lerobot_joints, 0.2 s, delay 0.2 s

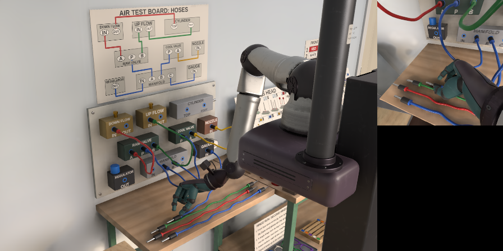R joints 29 91 15 101 -51 -45 28, 455 86 888, -1 62 -79, 100 2 0, 10, tips 15 29 124, 15 64 126, 6 44 74, -10 40 66, -22 40 59. Torso joints 964. Base. Camera -405 790 1604, 71 -61 -35, -66 -75 0
{"j1.pos": 28.7, "j2.pos": 91.2, "j3.pos": 14.7, "j4.pos": 101.4, "j5.pos": -51.1, "j6.pos": -44.6, "j7.pos": 28.0, "grip.pos": 10, "thumb_x.pos": 15.1, "thumb_y.pos": 29.3, "thumb_z.pos": 124.2, "index_x.pos": 15.2, "index_y.pos": 64.3, "index_z.pos": 125.5, "middle_x.pos": 6.2, "middle_y.pos": 43.7, "middle_z.pos": 74.4, "ring_x.pos": -10.0, "ring_y.pos": 40.5, "ring_z.pos": 65.7, "little_x.pos": -21.6, "little_y.pos": 39.6, "little_z.pos": 59.1, "t1.pos": 964.3, "forward.pos": 0.0, "left.pos": 0.0, "turn_left.pos": 0.0}

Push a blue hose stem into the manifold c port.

{"j1.pos": 28.5, "j2.pos": 93.0, "j3.pos": 14.8, "j4.pos": 100.1, "j5.pos": -48.2, "j6.pos": -45.7, "j7.pos": 27.0, "grip.pos": 8, "thumb_x.pos": 15.1, "thumb_y.pos": 30.3, "thumb_z.pos": 124.2, "index_x.pos": 15.2, "index_y.pos": 62.8, "index_z.pos": 125.5, "middle_x.pos": 6.0, "middle_y.pos": 43.9, "middle_z.pos": 73.9, "ring_x.pos": -10.0, "ring_y.pos": 40.5, "ring_z.pos": 65.0, "little_x.pos": -21.3, "little_y.pos": 39.5, "little_z.pos": 58.5, "t1.pos": 964.3, "forward.pos": 0.0, "left.pos": 0.0, "turn_left.pos": 0.0}
